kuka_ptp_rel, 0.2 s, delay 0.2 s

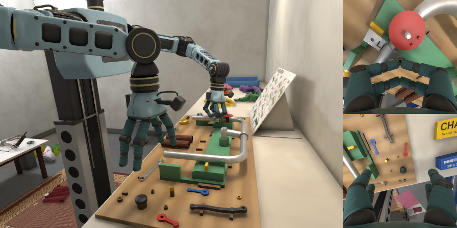R joints 80 83 -92 115 -96 80 -42, 397 -376 164, -1 0 -100, -26 -96 0, 112, tips 19 -66 131, 19 66 131, -19 66 131, -19 -66 131. L joints 78 39 -103 88 -91 69 -3, 474 158 75, -10 -8 -99, 63 -78 0, 0, tips 19 8 109, 19 -8 109, -19 -6 107, -19 6 107. Torso joints 748. Base. Camera 585 -776 364, -31 91 -26, 95 30 -6

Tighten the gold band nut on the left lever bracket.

L: PTP_REL {A1 0.68, A2 -0.62, A3 -0.97, A4 -0.12, A5 -1.94, A6 1.25, A7 -22.81}
L: GRIP(0.0)
